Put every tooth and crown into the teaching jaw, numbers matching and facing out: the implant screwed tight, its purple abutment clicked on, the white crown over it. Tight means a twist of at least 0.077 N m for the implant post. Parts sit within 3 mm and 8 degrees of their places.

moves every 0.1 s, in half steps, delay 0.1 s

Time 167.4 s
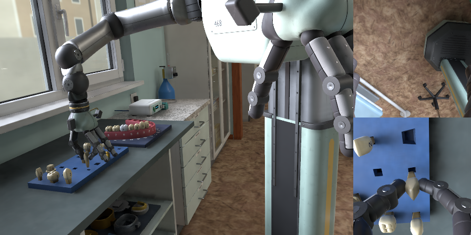C514 R422582480500600500594500466012t500484644i523590640m500514646r477590639e443481545 L533523333500600501457499590126t500576645i523426647m500426647r477426647e600417344

R527432555500502500500i500497502r500496502e523454558
R541454584500504500500e540470582
R551476604500506498500i500497502r500496502e556486596
R554492610500506498500i500499500r500496502
R550498609500506498500
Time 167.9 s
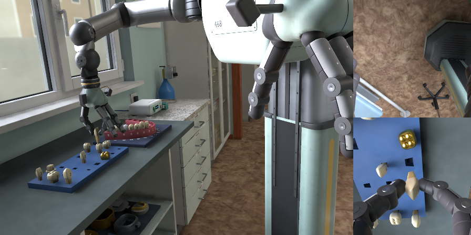C514 R430567497500600500593500463012t500484644i523586642m500514646r477584642e452472563 L533523333500600501457499590126t500576645i523426647m500426647r477426647e600417344

R546500611500506498500r500496502
R536500612500508498500i500497501
R527500616502508500500i500495502
R525498618502508500500
R531498615500506500500i500495502r500499500
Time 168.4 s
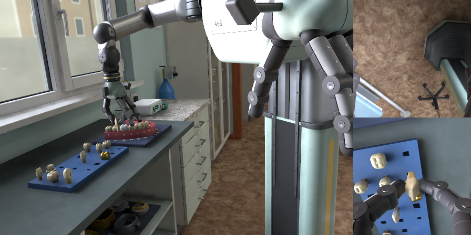C514 R441567528501600499590499457012t500484644i523583643m500514646r477579645e477473587 L533523333500600501457499590126t500576645i523426647m500426647r477426647e600417344

R538500612500506500500
R548500607500506498500e601484536 Le498500500
R555498602502506498500e596464528
R556498594502506500500
R554498574
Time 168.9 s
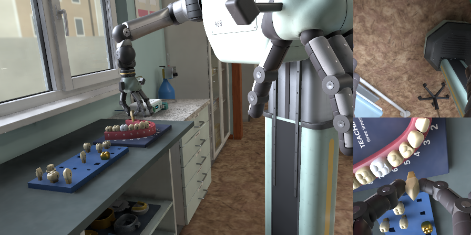C514 R451568557502600499588498452012t500484644i523578645m500514646r477578645e505469599 L533523334500600501457499590126t500576645i523426647m500426647r477426647e600417344

R553500550
R546502529500502500500
R536502512
R525502503
hold
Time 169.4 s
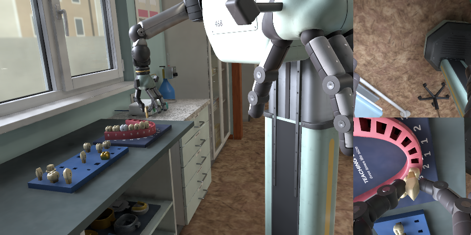C514 R464568569501600499587498450012t500484644i523578645m500514646r477578645e521464601 L533523333500600501457499590126t500576645i523426647m500426647r477426647e599417344

hold
hold
R502506500
R502516502500502500500
R500526502
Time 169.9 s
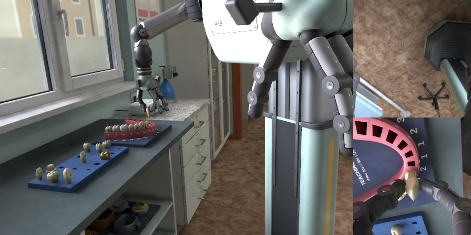C514 R465569569502600499587498450012t500484644i523578645m500514646r477578645e522464601 L533523333500600501457499590126t500576645i523426647m500426647r477426647e599417344

R500532502500502500500e490512501
R502538500
R502538500
R502536500
R502532500
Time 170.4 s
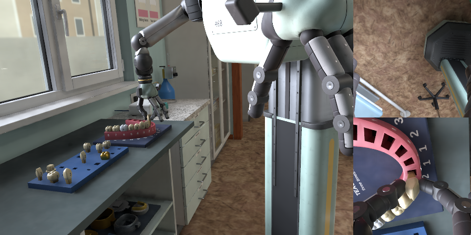C514 R465578570502600499586498449012t500484644i523578645m500514646r477578645e518466601 L533523333500600501457499590126t500576645i523426647m500426647r477426647e600417344

R502524502
R502516500
hold
hold
R502500502
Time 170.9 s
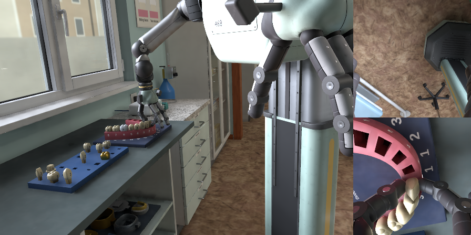C514 R465584569502600499586498449012t500484644i523578645m500514646r477578645e515467600 L533523333500600501457499590126t500576645i523426647m500426647r477426647e600417344

hold
Rt500506498m500491497r500499500
R502498502t500502499m500497499r500499500
Rt500499500m500501500r500501500
R502498500r500501500
Rt500499500
